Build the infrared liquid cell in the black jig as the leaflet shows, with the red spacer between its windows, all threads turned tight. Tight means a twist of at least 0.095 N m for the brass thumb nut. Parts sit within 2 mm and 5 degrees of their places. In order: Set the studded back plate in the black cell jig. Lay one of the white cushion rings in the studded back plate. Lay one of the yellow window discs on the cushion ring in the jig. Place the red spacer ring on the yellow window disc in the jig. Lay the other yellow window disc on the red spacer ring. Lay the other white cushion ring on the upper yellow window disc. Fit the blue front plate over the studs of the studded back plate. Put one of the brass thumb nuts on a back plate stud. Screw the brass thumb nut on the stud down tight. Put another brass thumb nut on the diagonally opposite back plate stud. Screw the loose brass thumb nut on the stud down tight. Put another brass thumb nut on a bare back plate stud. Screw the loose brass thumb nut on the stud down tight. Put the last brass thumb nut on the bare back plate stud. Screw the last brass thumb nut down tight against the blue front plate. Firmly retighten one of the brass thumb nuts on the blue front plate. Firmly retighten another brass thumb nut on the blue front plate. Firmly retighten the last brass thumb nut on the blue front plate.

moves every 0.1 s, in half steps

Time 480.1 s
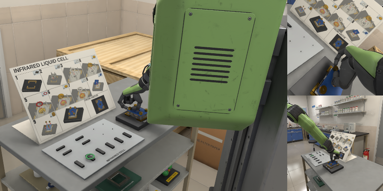C525 R497650538501600499410501543007t511532606i525562608m507545569r490541562e546546492

Rt496504500i503495500
Rt502506500i498493499
Rt506508499i496492498
Rt506506499i496494498
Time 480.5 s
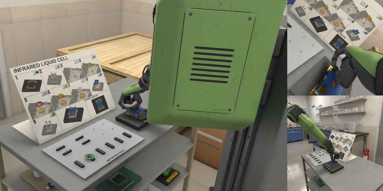C525 R497650538501600499410501543000t509537607i527555608m507545569r490541562e546546492

hold
Rt505503498i496496497
Rt506503498i496496497
Rt507503497i496496497
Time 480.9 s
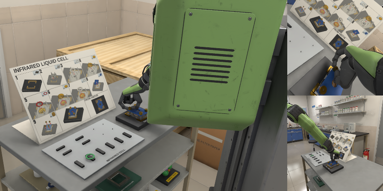C525 R497650538501600499410501543000t511536607i525556608m507545569r490541562e546546492

Rt507504497i496496497
Rt507505497i496495497
Ri496495497
Rt505506497
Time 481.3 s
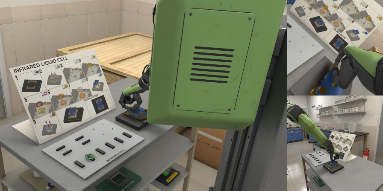C525 R497650538501600499410501543003t516534607i520558609m507545569r490541562e546546492

Rt502499499i498500499
Ri500503499
Rt501498499i499505499
Rt499498500i502503500
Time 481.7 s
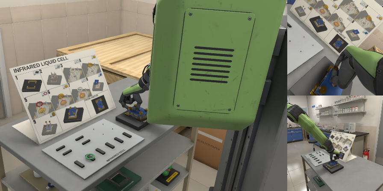C525 R497650538501600499410501543006t518532606i518561608m507545569r490541562e546546492

Rt495499500i506501500
Rt490501500i509498500
Rt489502500i509496500
Rt493503500i504495500
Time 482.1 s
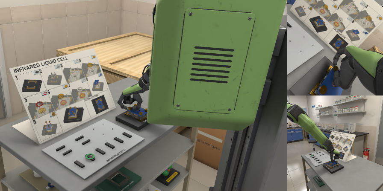C525 R497650538501600499410501543006t509532606i527561608m507545569r490541562e546546492

Rt500505500i500494499
Rt504508499i496492498
Rt506508498i496493497
Rt505504499i496495498
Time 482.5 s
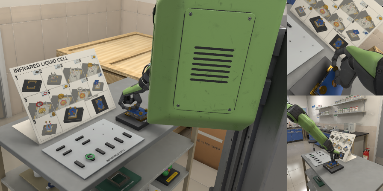C525 R497650538501600499410501543000t509537607i527555608m507545569r490541562e546546492

hold
Rt506503498
Rt506504497i496496497
Rt507504497i496496497
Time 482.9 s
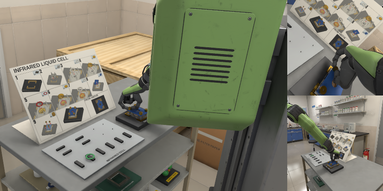C525 R497650538501600499410501543000t511535607i525556608m507545569r490541562e546546492

Rt507505497i496496497
Rt506505497i496495497
Rt505505497
Rt505506497
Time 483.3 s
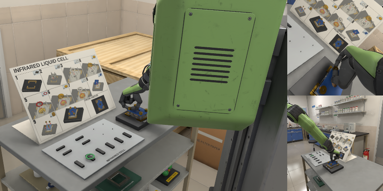C525 R497650538501600499410501543003t516534607i519558608m507545569r490541562e546546492

Rt502499500i499501500
Rt502498500i500504500
Rt500497500
Rt496498499i504503499
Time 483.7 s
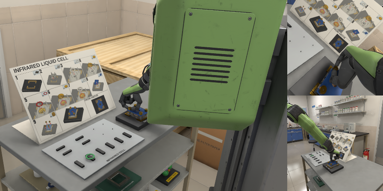C525 R497650538501600499410501543007t519532607i518561608m507545569r490541562e546546492

Rt491500500i508499500
Rt489502500i510497500
Rt491503500i506496500
Rt497505499i502495499
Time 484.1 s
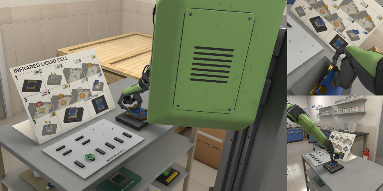C525 R497650538501600499410501543005t508533606i528560608m507545569r490541562e546546492

Rt503507499i498493498
Rt506508499i496492498
Rt506505499i496494498
hold
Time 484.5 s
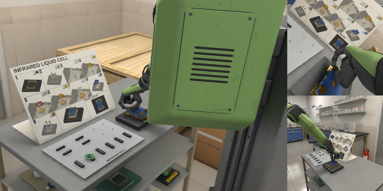C525 R497650538501600499410501543000t509537607i527555608m507545569r490541562e546546492

Rt505503498i496496497
Rt506503498i496496497
Rt506504498i495496497
Rt507504497
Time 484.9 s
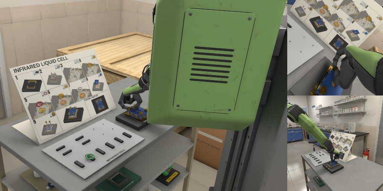C525 R497650538501600499410501543001t512535607i524557608m507545569r490541562e546546492

Rt507505497i496495497
hold
Rt505506497
Rt502499500i498500500
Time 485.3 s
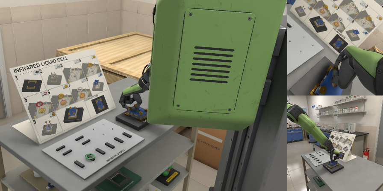C525 R497650538501600499410501543003t517534607i519558608m507545569r490541562e546546492

Rt502498499i499504499
Rt501497499i499505499
Rt498498499i502503499
Rt493500500i506500500
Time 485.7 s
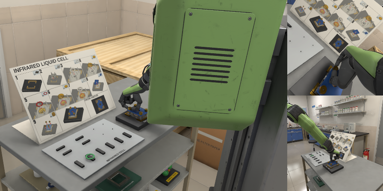C525 R497650538501600499410501543008t518531606i518563607m507545569r490541562e546546492

Rt490502501i510497501
Rt490503501i509496501
Rt495504500i504495500
Rt501506499i499494498
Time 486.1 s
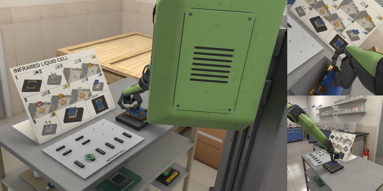C525 R497650538501600499410501543003t507534607i529559608m507545569r490541562e546546492

Rt505507498i496492497
Rt506506499i496493498
Ri496495498
Rt505504499
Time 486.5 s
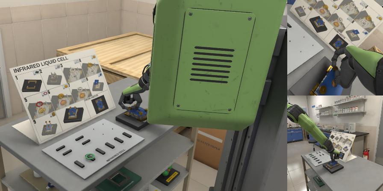C525 R497650538501600499410501543000t509537607i527555608m507545569r490541562e546546492

Rt506503498i496496497
Ri496496497
Rt507504497i496496497
Rt507505497i496496497
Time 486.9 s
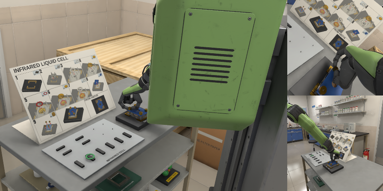C525 R497650538501600499410501543002t513535607i523557609m507545569r490541562e546546492

Ri496495497
Rt505506497
Rt503499499i498500499
Ri499502499
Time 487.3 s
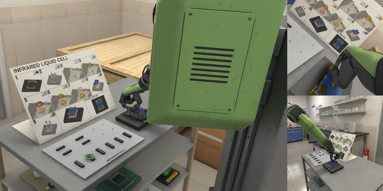C525 R497650538501600499410501543003t517533607i518558608m507545569r490541562e546546492

Rt502498499i500505499
Rt500498500i501504500
Rt495499500i505502500
Rt490501500i508498500
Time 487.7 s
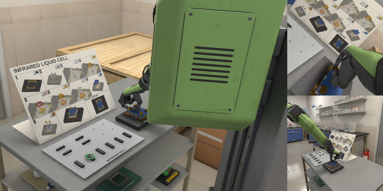C525 R497650538501600499410501543008t517531606i520563608m507545569r490541562e546546492

Rt489502500i509496500
Rt492503500i505495500
Rt499504500i501494500
Rt504507499i497493498
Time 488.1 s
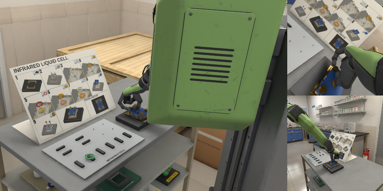C525 R497650538501600499410501543002t507534606i528558608m507545569r490541562e546546492

Rt506508498i496492497
Rt505505499i496495498
Rt505504499
hold
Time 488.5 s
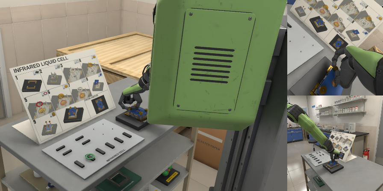C525 R497650538501600499410501543000t510537607i526556608m507545569r490541562e546546492

Rt506503498i496496497
Rt507504497i496496497
Rt507504497i495496497
Rt506505497
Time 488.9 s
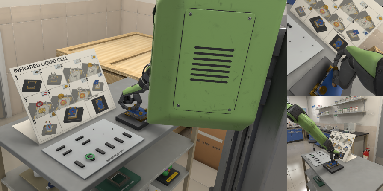C525 R497650538501600499410501543002t514534607i522558609m507545569r490541562e546546492

Rt505505497i497495497
Rt505506497
Rt502499499i498501499
Rt502498499i499504499
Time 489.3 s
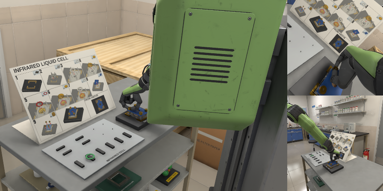C525 R497650538501600499410501543004t518533607i518558608m507545569r490541562e546546492

Rt500497500i500505500
Rt497499500i503503500
Rt492500500i507500500
Rt489502500i510496500
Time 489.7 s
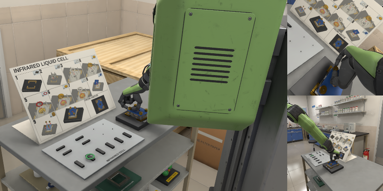C525 R497650538501600499410501543008t515531606i521563608m507545569r490541562e546546492

Rt491502500
Rt496504500i503495500
Rt502506499i498493498
Rt505508498i495492497
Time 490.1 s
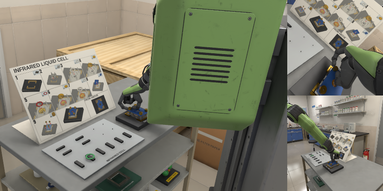C525 R497650538501600499410501543001t507535606i528557608m507545569r490541562e546546492

Rt506506499
Rt505504499
hold
Rt506503498i497495497
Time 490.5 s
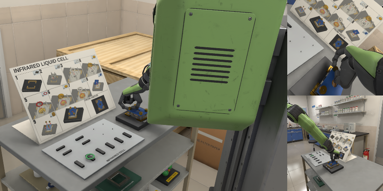C525 R497650538501600499410501543000t510536607i526556608m507545569r490541562e546546492

Rt507504497i496496497
Rt507504497i495496497
Rt506505497
Rt506505497i497495497
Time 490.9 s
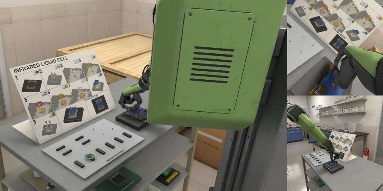C525 R497650538501600499410501543002t515534607i521558608m507545569r490541562e546546492

Ri498494497
Rt503499500i498500500
Rt502498500i499503500
Rt501497500i499505500
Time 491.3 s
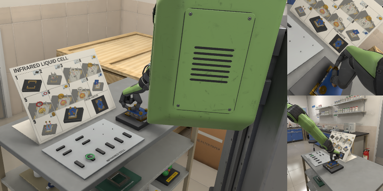C525 R497650538501600499410501543005t518533607i518560609m507545569r490541562e546546492

Rt499498499i502503499
Rt494499500i505501500
Rt490501500i509498500
Rt489503500i509496500
